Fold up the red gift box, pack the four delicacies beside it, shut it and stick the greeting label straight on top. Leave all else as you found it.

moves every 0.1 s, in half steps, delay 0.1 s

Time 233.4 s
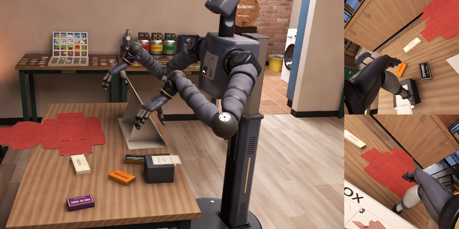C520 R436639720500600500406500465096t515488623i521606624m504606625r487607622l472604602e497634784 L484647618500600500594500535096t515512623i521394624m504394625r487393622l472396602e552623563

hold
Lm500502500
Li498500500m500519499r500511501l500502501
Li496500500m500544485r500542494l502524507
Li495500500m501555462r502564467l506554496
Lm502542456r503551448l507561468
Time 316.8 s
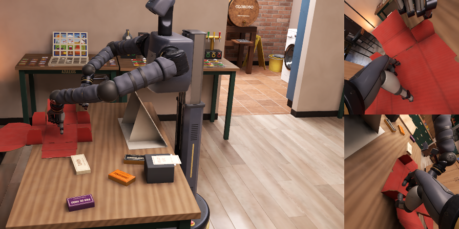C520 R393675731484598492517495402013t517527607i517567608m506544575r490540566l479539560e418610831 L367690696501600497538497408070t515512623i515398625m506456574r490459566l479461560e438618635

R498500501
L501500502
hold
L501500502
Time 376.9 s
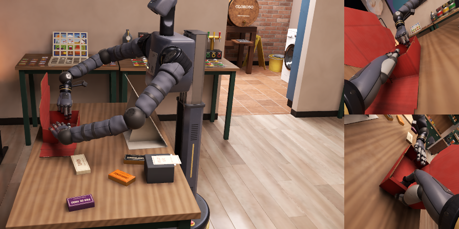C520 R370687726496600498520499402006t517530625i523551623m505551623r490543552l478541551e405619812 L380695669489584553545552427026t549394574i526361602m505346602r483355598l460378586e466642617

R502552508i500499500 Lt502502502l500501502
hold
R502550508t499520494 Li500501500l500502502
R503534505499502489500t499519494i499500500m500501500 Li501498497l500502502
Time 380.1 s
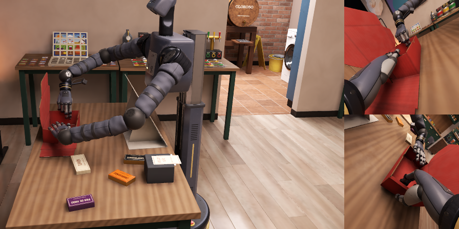C520 R370685729498600498520499402022t516529625i524566626m506566625r490539562l479539556e407619814 L380695669488584553545552427027t549395575i527359601m505346602r483355598l459375583e466642617

Rm500498500r499502511l500500502 Lt502501501i500501500l499503503
R500526500i500498500 L504530498i500497496l499504505
R500520500506500494500i500497500m500497500r500502511l500500502e493496490
R499514503509500495500i500497499m500497499
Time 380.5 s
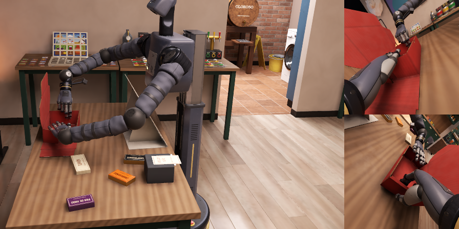C520 R370685729498600498519499402021t515530625i524566626m506565626r490539566l478539558e407618815 L380695669487584553544552427027t551395575i526360601m505346602r483355598l459376584e466642617

R497514504511498494500i500497499 Lt501501500
R497518506509498495500i500496499m500496499 Ll500505505
R498528508m500495498 L504530500i500501500
R498536508i499495499 Lt501500501i500497496
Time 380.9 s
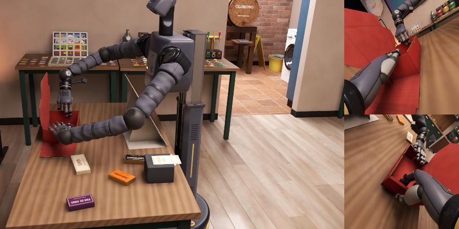C520 R369684730498600501519501402021t515530625i524566626m507566626r490539568l479539559e406617814 L380695669488584553545552427027t549394573i526360601m505346602r483355598l460378586e466642617

R497544511i499494499m499495498r499502506 Lt501501502l499503503
R498550513m499495498r499502505 Ll499503503
R498556513 Lt501502502l500503503
R497560515i499495498 Li500501500
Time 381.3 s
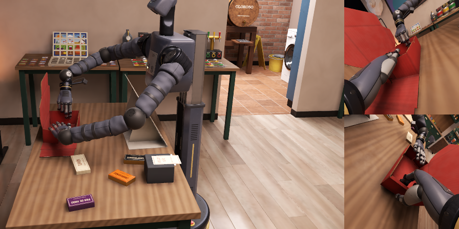C520 R369685729496600500520500402019t515530625i524564626m506564625r490541563l478539559e406618814 L380695669488584553545552427026t549394573i526359600m505346602r483355598l460379587e466642617

R498560517 Li501498497l500502502
R497562520r500501509 Lt502501502i501497496
Rr500501510 Ll500501502
Rr500501511 Lt501502502l500501501
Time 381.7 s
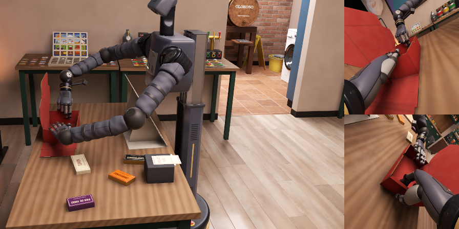C520 R369686729495600499520500402018t515530625i524563625m506563625r490541561l478539559e406618814 L381695669489584553545552427026t550394574i527360601m505346602r483355598l460379586e466642617

R500560521r500501512 Lt500502502
Ri500497500m500498500r500501513 Lt501502502i500497496l500502502
Rm500499500
Rr500501514 Lt502502503
Rt500506500i500499500m501500500r500499510 Ll500501502
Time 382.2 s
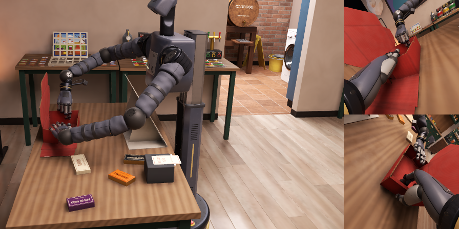C520 R369686729494600499520500402018t515530625i524563625m506563625r490541561l478539559e406618814 L381695669489584553545552428027t550394574i526360601m505346602r483355598l460378586e466642617

R501556520t501508498i499497499m500498499r500499506
R501554520t502520493i498491497m500492497r500499503l501500498 Ll500502503
Rt504530485i497484494m499485493r500500501 Ll500503503
Rt505535480i497481492m499482491r500499500l501501497
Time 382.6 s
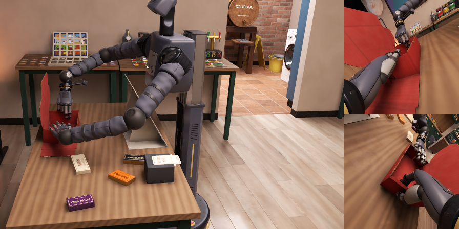C520 R369686729495600500520501402009t516537623i523561624m506560624r490543558l479539558e406618814 L380695669488584553545552428027t550395575i526359601m505346602r483355598l461377585e466642617

Rt505534481m499484492r500499500 Ll499503503
Rt505535481i498482493r500499500l501501498
R499554523r500499499l500500498 Ll499502503
R499558523l500500498 Lt501501501l499502503
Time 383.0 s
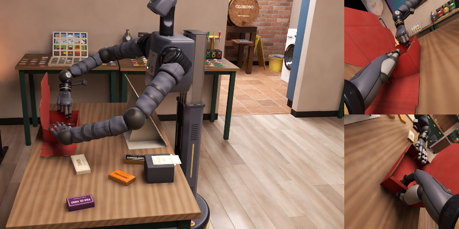C520 R369686729496600502521503402007t516536623i523558624m507558623r490544556l479540555e406618813 L381695669489584553545552428027t550395575i526359601m505346602r483355598l460377585e466642617

R499562523 Ll499502503
R499564523r500499500l500501498 Li500501500
R499564523 Li500497496
Ll500505506
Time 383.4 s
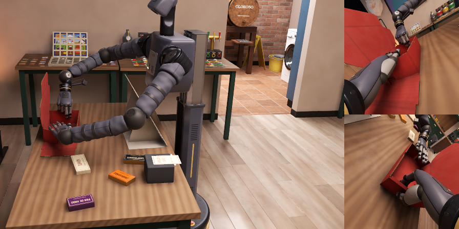C520 R369687729495600502521503402006t516536623i523557624m507557622r490544556l478541553e406618813 L381695669488584553544552427026t550395575i526361603m505346602r483355598l460375583e466642617

Ri498486494r500499500l500501498
Ll500506506
Rt504535481m498488494 Ll500506506
hold
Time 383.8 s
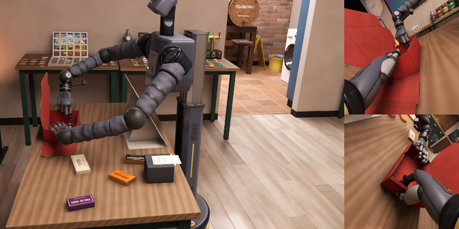C520 R369687729495600503521504402006t516535623i524556623m506556622r490544555l478542551e405618813 L381695669488584553545552427027t550395574i526359601m505346602r483355598l460379587e466642617

Li500501500l499501501
Li501497496
R500560521 Ll499501500
R501548515 Ll499501501
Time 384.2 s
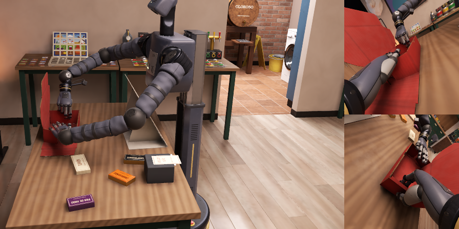C520 R369687729496600503521504402006t516535623i524556623m505555622r490544555l478542551e405618813 L381695669488584553545552427027t550395574i526360601m505346602r483355598l460378586e466642617

R502536508
R502522504500504491500 Li500501500l500502502
R503514501500504491500 Lt500501502i500497496l500502502
R503512501 Ll499502502
